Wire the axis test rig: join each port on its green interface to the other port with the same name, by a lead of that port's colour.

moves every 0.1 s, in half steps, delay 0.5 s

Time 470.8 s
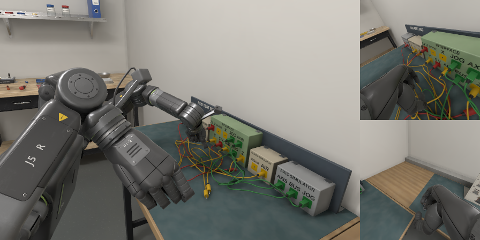C521 R502565336536588532566500425013t517527606i517567607m506543574r490541566l478539559e443567279 L530612474536593506516500401014t517473606i517433608m506457574r490460566l478461559e458562494

hold
L499496502
hold
hold
hold
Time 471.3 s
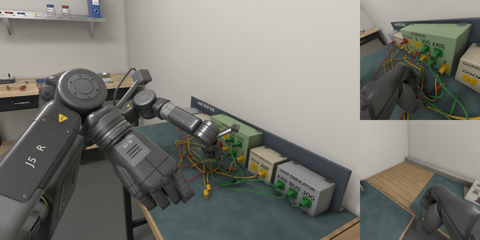C521 R502565336536588532566500425013t517527606i517567607m506543574r490541566l478539559e443568280 L546623457537593503506500400014t517473606i517433608m506457574r490460566l478461559e469570480

hold
hold
hold
hold
L498498503
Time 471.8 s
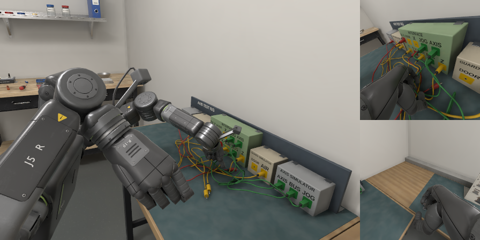C521 R502565336536588532566500425013t517527606i517567607m506543574r490541566l478539559e443568279 L548624457537593503506500400014t517473606i517433608m506457574r490460566l478461559e470571479

L496498505
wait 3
L500504500500496500500t501497500i500503500
L503512500498494499500t501496499i501504499
L512522501498494499500t500498500i500502500
L518528506t500497499i500504499
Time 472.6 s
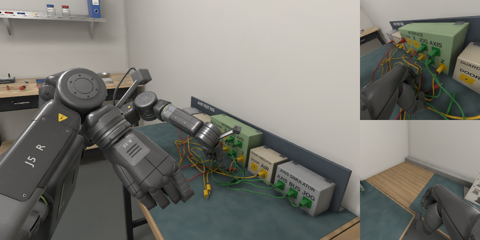C521 R502565336536588532566500425013t517527606i517567607m506543574r490541566l478539559e443568279 L547624457537593502506500400014t517473606i517433608m506457574r490460566l478461559e470571479

L521530506t501492497i501508496m501500497r500500497l501499498
L518528506t500501500i500501500m500500501r500500501l501500500
L514522505t500503501i500497501r500500501l500500501
L509518505t500505502
L507512500t500503502
L508510499i499499501
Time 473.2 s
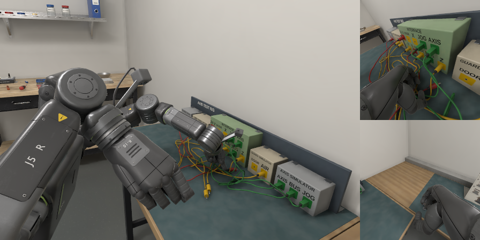C521 R502565336536588532566500425013t517527606i517567607m506543574r490541566l478539559e443568279 L549627457537593503509500400009t517470606i518435608m506457574r490460566l478461559e471574477

L511508499t500503502
L514506498
L516504499t501503501
L517504501m501499500
L517504501
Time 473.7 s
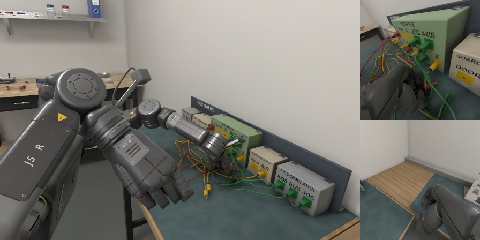C521 R502565336536588532566500425013t517527606i517567607m506543574r490541566l478539559e443567279 L553634458537593503509500400008t517469606i518436607m506457574r490460566l478461560e473578475

L516506502
L510506503t502502501r499499501
L506506502t501499501i500503500m499500500
Lt501496501i501506500r500500501
L502506501
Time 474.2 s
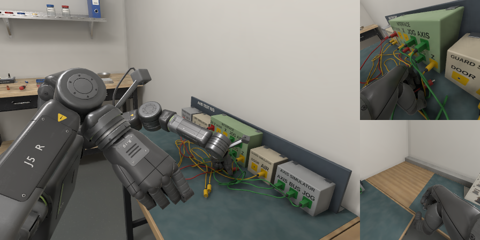C521 R502565336536588532566500425013t517527606i517567607m506543574r490541566l478539559e443568280 L556634458537593503509500400010t517470606i517435608m506457574r490460566l478461560e474580472

Lt501496500i501506499
Li501506500
Lt500498500i500505500
Lt500502500i500505500
Li500505499
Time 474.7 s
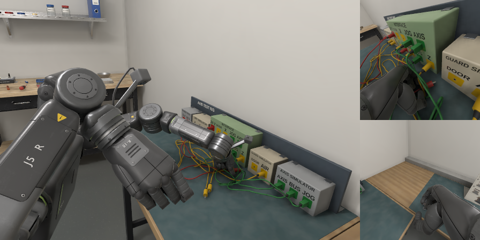C521 R502565336536588532566500425013t517527606i517567607m506543574r490541566l478539559e443567280 L558634458537593503509500400008t517470606i518438608m506456574r490460566l478461560e475581470

Li501505499
Li500502499
Lt501496499i501503498m500500499r500500499l501500499
Lt501490497i501508495m500500497r500500498l501500497
Lt502485493i503512491m500500497r500500497
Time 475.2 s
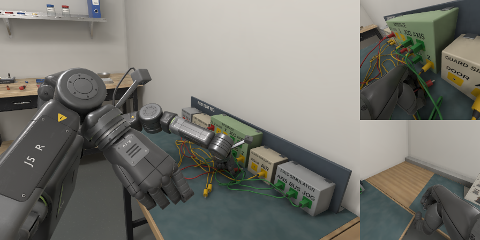C521 R502565336536588532566500425013t517527606i517567607m506543574r490541566l478539559e443567280 L559634458537593503509500400002t517468606i519446609m506456574r490460566l478461560e475582470

Lt502485492i502514489m500500497r500500497l501500497
Lt501485492i500515489m500500497r500500497
Li503515490m500500497r500500497l500500498
Lm500500497l500500498
Lt501484492i503515489m500500497r500500497l500500498
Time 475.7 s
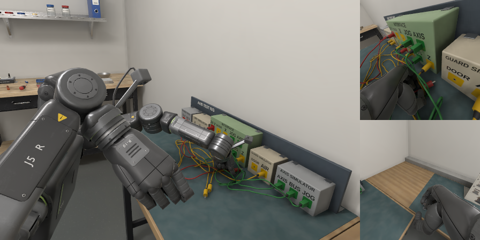C521 R502565336536588532566500425013t517527606i517567607m506543574r490541566l478539559e443567280 L558634458537593503509500400000t518466606i521449608m506456573r490460565l479461559e475582470

Lt502484492m500500497l500499498
hold
Lm500500497r500499497l500499498
L496504502
L490504500
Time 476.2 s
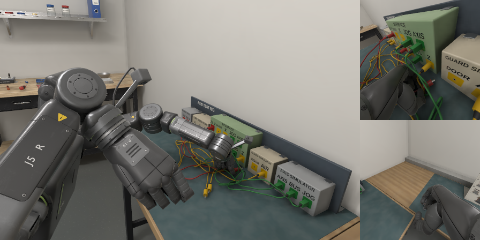C521 R502565336536588532566500425013t517527606i517567607m506543574r490541566l478539559e443567280 L559635458537593503509500400000t518465606i519450608m506456568r490460561l479461555e475582470

L484502498
L477502497m500499499r499499499l500499499
L472502496
L472502496e494488511
L474502495
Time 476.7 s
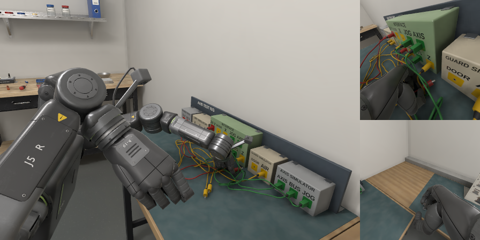C521 R502565336536588532566500425013t517527606i517567607m506543574r490541566l478539559e443567279 L559635458538593503509500400000t518465606i520450608m506455564r490459557l478459552e475582471

L472504494
L473506492
L476504492
L480504493
hold
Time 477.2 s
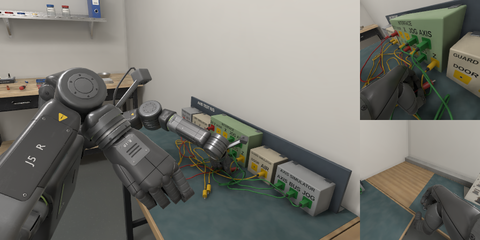C521 R502565336536588532566500425013t517527606i517567607m506543574r490541566l478539559e443567279 L554634458538593503509500400000t518465606i520450608m506454563r489458557l478458551e474579474

hold
hold
hold
hold
hold
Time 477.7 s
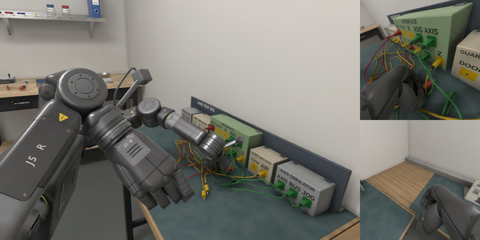C521 R502565336536588532566500425013t517527606i517567607m506543574r490541566l478539559e443567279 L551634457537593503509500400000t518464606i519450608m506454563r489457557l478458551e472577477

hold
L488502496
L484502495
L481502495500500500500
L481502495
L482502494
L484500495t501484491r500499499
Lt500489494i502509492m500501502r500500501l500501501
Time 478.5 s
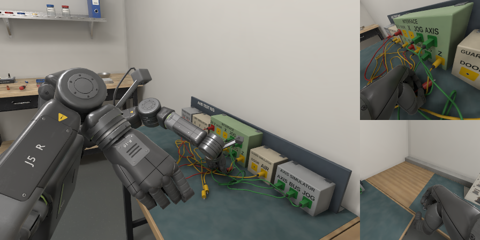C521 R502565336536588532566500425013t517527606i517567607m506543574r490541566l478539559e443567279 L550634457537593503509500400000t518464606i519450608m506454563r489457557l478458551e472577477

L491500495t499499498i500496497m500502506r501503504l501501503
Lt498506500i498486500m500502509r501502508l501502507
L497500498t498508501i498486500m500500505r500501507l501501505
Lt498510502i498489501m500500504r500500506
Lt498508502i499494500m500500504r500500504l500500502
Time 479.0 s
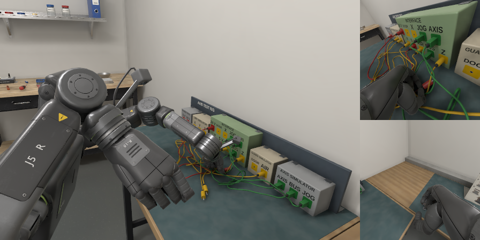C521 R502565336536588532566500425013t517527606i517567607m506543574r490541566l478539559e443567279 L548634457537593503509500400000t519464606i519450608m506454563r489457556l478458551e472576479

Lt498507502i499496500m500499505r500500504
Lm500499505l500500502
Lt498505502i500499500
Li500501500
Lt497505502i500502500r500500499l500501500
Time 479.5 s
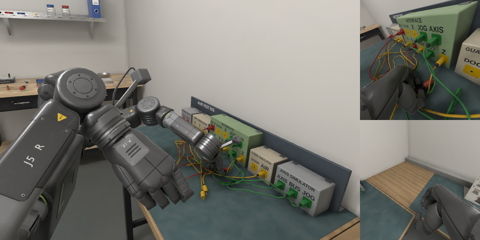C521 R502565336536588532566500425013t517527606i517567607m506543574r490541566l478539559e443567279 L547634457537593503509500400006t519468605i518437607m506456571r490459564l479460557e472576478

Li500503500
Lm500499501
hold
L497502498i500501500m500499500r499500499
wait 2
L501502498500492500500t499501501m500500499r500500499
L507502498500484500500t500499499i501504498m500500498
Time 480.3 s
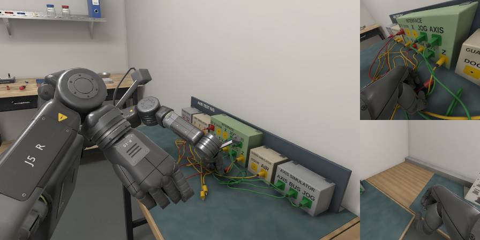C521 R502565336536588532566500425013t517527606i517567607m506543574r490541566l478539559e443567279 L547634457537593503510500400012t518472606i517434608m506456576r490460567l478461559e472576478

L512502497500486500500t500501500i500502500m500500499r501500500
L514502501t500499499i500502499
L516500505500498500500t501494499i501506498m500500498r500500498l501499498
L518502506t501500501i500501500m500500501r500500499l501500500
L518502506i500498501r500500501
L515502507t500503502r500500501
L509504505t501503502m500500501r500500501l500500501
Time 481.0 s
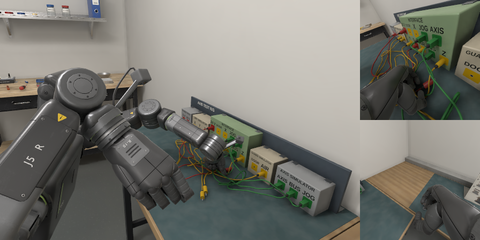C521 R502565336536588532566500425013t517527606i517567607m506543574r490541566l478539559e443567279 L549634456537593506517500401009t517470605i518436607m506456574r490460566l478461559e473578475

L505506504
hold
Lt501499501i500502500
Lt501496501i500504501
Li500504500
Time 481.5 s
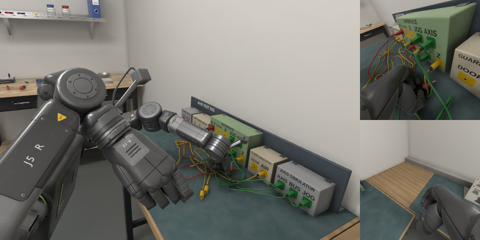C521 R502565336536588532566500425013t517527606i517567607m506543574r490541566l478539559e443567279 L553634457537593506518500402008t517469606i518436607m506456574r490460566l479461559e474580472

Li500505500
Lt501501500i501505500
Lt501502500i501505500
Li501505500
Li500505500
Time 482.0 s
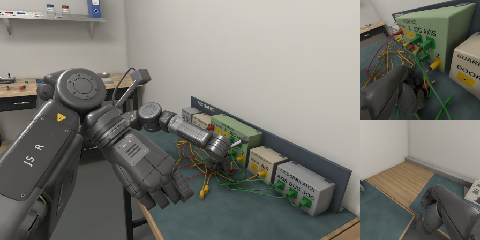C521 R502565336536588532566500425013t517527606i517567607m506543574r490541566l478539559e443567279 L553634457537593506517500402006t517468606i518438608m506456574r490460566l479461560e475581471

Li500505500
Li501505499
Li501505499
Lt501495499i501504497m500500499r500500499l500500499
Lt502489496i502508494m500500497r500500497l500500498
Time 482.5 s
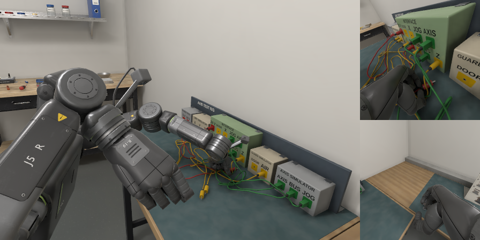C521 R502565336536588532566500425013t517527606i517567607m506543574r490541566l478539559e443567279 L554634457537593506518500402002t517468606i519446608m506457574r490460566l479461560e475581471

Lt503483492i503513489l501500497
Lt502484492i503514490m500500497r500500497
Lt502484492m500500497r500500497l501499497
Lm500500497r500500497
Lt502484491i503514489m500500497r500500497l500500498
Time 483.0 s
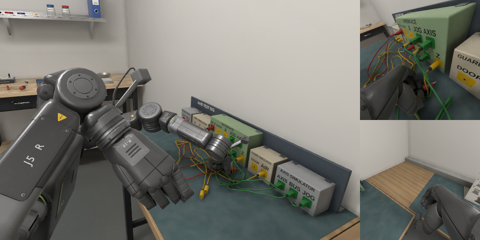C521 R502565336536588532566500425013t517527606i517567607m506543574r490541566l478539559e443567279 L554634457537593506518500402000t517467606i520451607m506456574r490460566l479461559e475581471

Lm500500497r500500497l500500498
hold
Lm500500497r500499497l500499498
hold
L498502503t503482490i504516488m500500497
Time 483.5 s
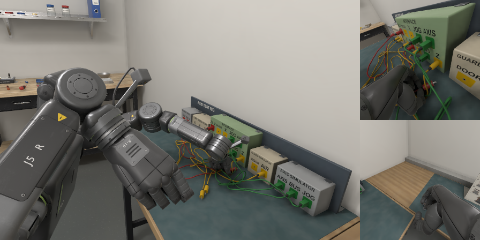C521 R502565336536588532566500425013t517527606i517567607m506543574r490541566l478539559e443567279 L554634457537593506518500402000t517465606i520451607m506456569r490460561l479460555e475581471

L496498502t503481489i504517487r499499498l500499499
L493494502m500499498
L484492501r499499499l500499499e495488506
L476488499e493480510
L468486496
L468484496
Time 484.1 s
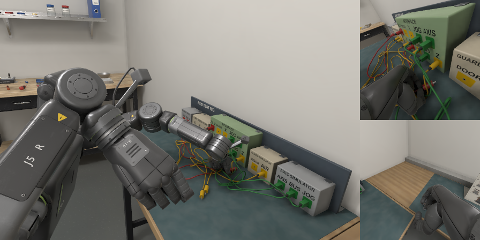C521 R502565336536588532566500425013t517527606i517567607m506543574r490541566l478539559e443567279 L554634457537593506517500402000t517465606i520451607m507456564r491459557l479460552e475581471

L468484496
L470482497
L472476496
L478470496
L482462497t503480488i505518485r500499499
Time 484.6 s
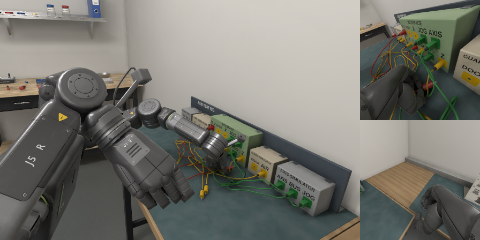C521 R502565336536588532566500425013t517527606i517567607m506543574r490541566l478539559e443567279 L549632457537593507518500402000t517465607i519451608m507455563r490458556l478458551e473577474

L487464497
L491476498
L494488498
hold
hold
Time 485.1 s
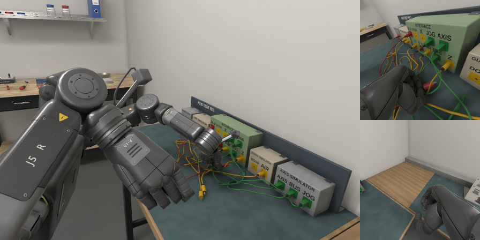C521 R502565336536588532566500425013t517527606i517567607m506543574r490541566l478539559e443567279 L544628456537593506518500402000t517465607i519451608m507455563r490458556l478458551e471573477

hold
hold
hold
L480488507t503478485i505519483
L460478512t503476483i505520481
